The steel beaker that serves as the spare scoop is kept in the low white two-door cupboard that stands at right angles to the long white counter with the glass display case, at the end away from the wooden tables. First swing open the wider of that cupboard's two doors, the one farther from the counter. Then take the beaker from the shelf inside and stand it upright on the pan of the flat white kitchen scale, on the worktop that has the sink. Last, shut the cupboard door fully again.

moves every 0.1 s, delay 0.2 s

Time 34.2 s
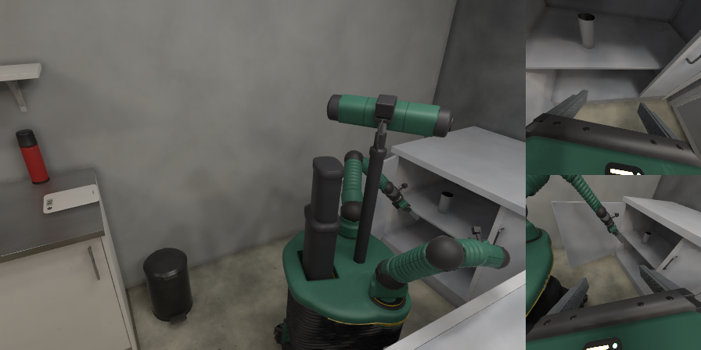C528 R694722520508553584593465513110e624655431 L724786669570570512517500402110e618688646

L519510508501497497500
L510504505
L503501503501499498500
L500499501
hold
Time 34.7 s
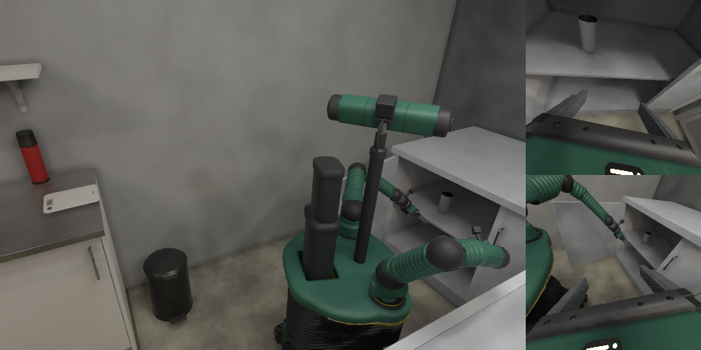C528 R694722520508553584593465513110e624655431 L737794673573566517523500403110e625704649

hold
B501501500
B508503501
B518507502
B529513504
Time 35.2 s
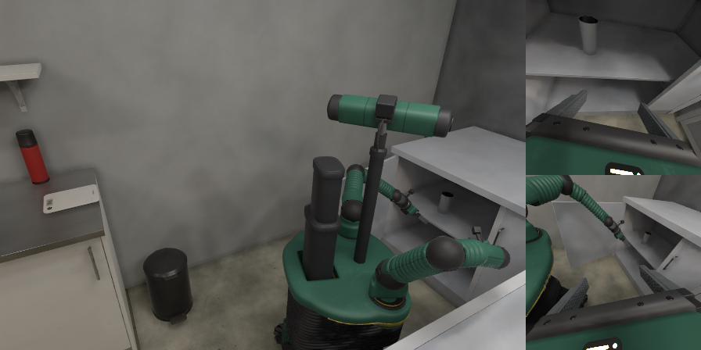C528 R694722520508553584593465513110e624655431 L738794674574565518523500403110e623707650

B540517505
B548520506
B554523506
B558525507
B559525507
